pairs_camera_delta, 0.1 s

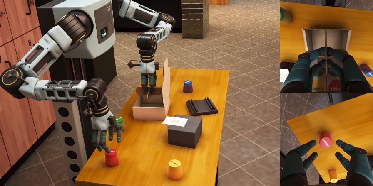R -111 184 1247, 18 87 45, 52 -47 71, 48, tips 19 -32 131, 19 32 131, -19 32 131, -19 -32 131. L 44 -23 1562, 8 90 44, 20 -44 87, 0, tips 19 5 130, 19 -7 131, -19 -7 130, -19 6 130. Base. Camera 791, -8 -90 -44

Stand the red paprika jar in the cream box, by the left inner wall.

R: position x=+0 y=+2 z=+1 grip=-1 thumb thumb_x=+0 thumb_y=+0 thumb_z=+0 index index_x=+0 index_y=-1 index_z=+0 middle middle_x=+0 middle_y=-1 middle_z=+0 ring ring_x=+0 ring_y=+1 ring_z=+0 | L: position x=+4 y=+9 z=+5 thumb thumb_x=+0 thumb_y=-18 thumb_z=-11 index index_x=+0 index_y=+29 index_z=-19 middle middle_x=+0 middle_y=+28 middle_z=-18 ring ring_x=+0 ring_y=-27 ring_z=-18 | base forward=+0 left=+0 turn_left=+0.0
